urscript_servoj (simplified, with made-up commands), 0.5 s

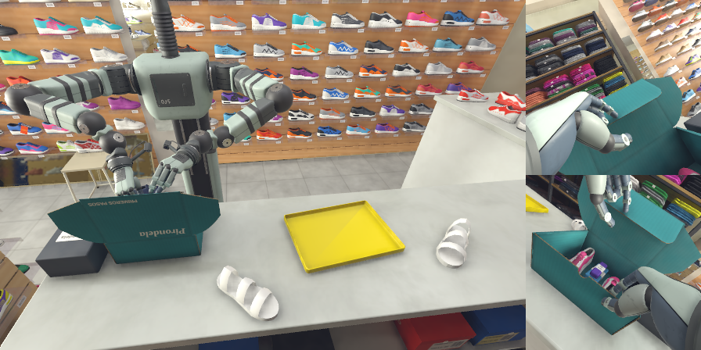R joints 95 40 75 115 42 36 -26, 525 -62 77, 10 33 -94, 99 6 13, 0, tips 13 35 104, 14 45 105, 6 38 53, -9 36 47. L joints 89 39 68 110 -22 45 -74, 603 18 184, 59 -52 -62, -73 1 -69, 21, tips 13 -15 104, 13 -62 105, 6 -37 62, -8 -34 55. Torso joints 836. Base. Camera 1114 237 586, -80 8 -59, 11 99 -1
right: servoj([1.6652, 0.6944, 1.3069, 2.0038, 0.7338, 0.6223, -0.4509])
right: rq_move(255)
right: set_thumb([0.013, 0.035, 0.104])
right: set_index([0.014, 0.045, 0.105])
right: set_middle([0.006, 0.038, 0.053])
right: set_ring([-0.009, 0.036, 0.047])
left: servoj([1.5618, 0.6733, 1.1881, 1.9114, -0.3822, 0.7855, -1.2965])
left: rq_move(188)
left: set_thumb([0.013, -0.015, 0.104])
left: set_index([0.013, -0.062, 0.105])
left: set_middle([0.006, -0.037, 0.062])
left: set_ring([-0.008, -0.034, 0.055])
set_torso([0.836])
set_base([0.000, 0.000, 0.0000])

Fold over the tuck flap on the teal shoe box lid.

right: servoj([1.6569, 0.6908, 1.3011, 1.9967, 0.7285, 0.6233, -0.4578])
right: rq_move(253)
right: set_thumb([0.013, 0.043, 0.101])
right: set_index([0.016, 0.035, 0.101])
left: servoj([1.6781, 0.7374, 1.2565, 2.0671, -0.1731, 0.8793, -1.1585])
left: rq_move(186)
left: set_index([0.013, -0.063, 0.105])
left: set_middle([0.006, -0.036, 0.062])
